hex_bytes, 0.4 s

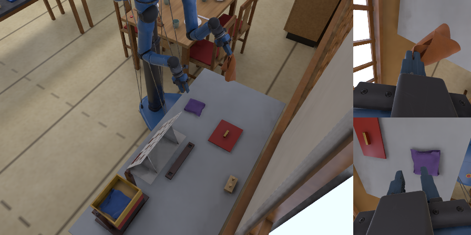R 53 1280 1126, 34 91 -23, -84 40 36, 32. L 352 1136 1331, 54 76 -35, -64 64 42, 2. Base. Camera 1531, 0 82 58, 100 0 0

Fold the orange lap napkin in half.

800800800800800800A7C800800800800800800F5D800800800
